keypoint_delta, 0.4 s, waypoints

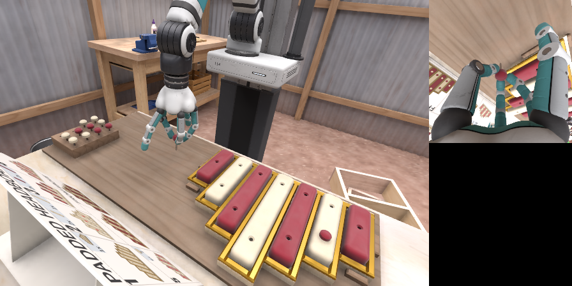R -79 329 533, -1 100 0, 84 1 -54, 20, tips 0 -17 146, 89 -29 145, 11 15 146, -10 14 146, -90 -29 145. Base. Camera 474, 5 54 84, 100 -9 0

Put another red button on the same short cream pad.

R599500465512501491487501507t500506497i501500500m496493496r503496498l500500500 B500500500
